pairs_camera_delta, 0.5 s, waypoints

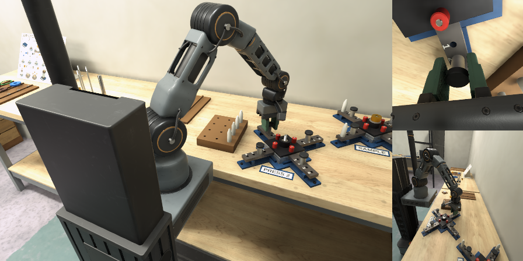R 282 -18 999, 4 85 53, -97 16 -18, 27. Base. Camera 1465, -5 -84 -54

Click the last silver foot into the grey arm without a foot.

position x=+0 y=+8 z=+5 grip=-8 | base forward=+0 left=+0 turn_left=+0.0
